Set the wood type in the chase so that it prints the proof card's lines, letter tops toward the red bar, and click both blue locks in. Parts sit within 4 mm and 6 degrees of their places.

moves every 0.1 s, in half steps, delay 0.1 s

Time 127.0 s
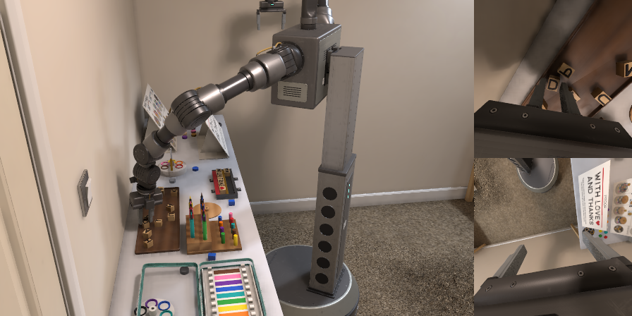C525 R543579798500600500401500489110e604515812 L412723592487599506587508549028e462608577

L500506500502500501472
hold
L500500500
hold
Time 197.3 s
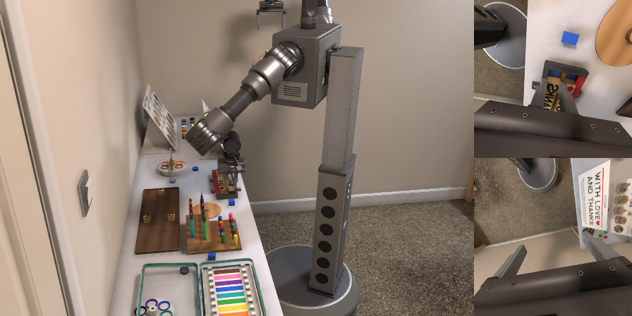C525 R543579798500600500401500489110e603515812 L493719651498599512401500488024e471635586

hold
L499502502
L499506504
L501510503
L502510501
L500510500
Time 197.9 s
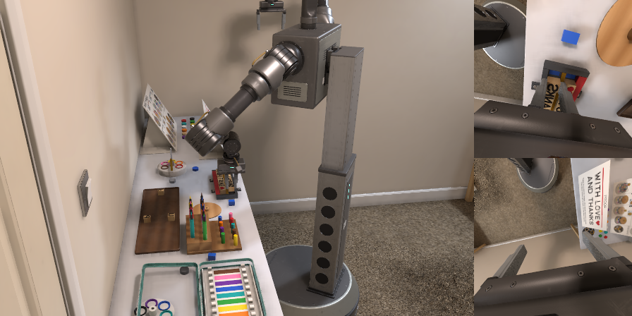C525 R543579798500600500401500489110e603515812 L493720652498599512401500488024e471635586

L499512502
L501512504
L499508508
L500504506
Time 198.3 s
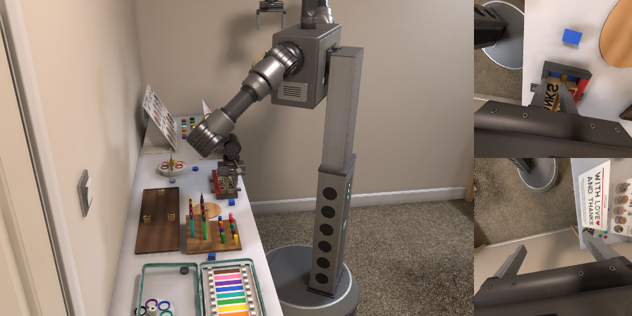C525 R543579797500600500401500489110e603515812 L492722652498599512401500488024e472637587

hold
hold
L500500500500500500510
L500500500500500500504
hold
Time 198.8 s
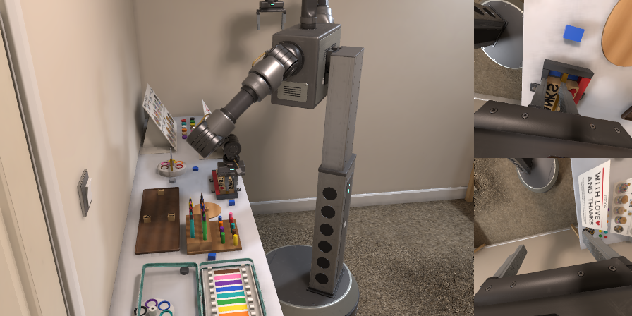C525 R543579798500600500401500489110e603515812 L492723653498599512401500488024e472637587

L500500500
hold
L501498498
L501492498
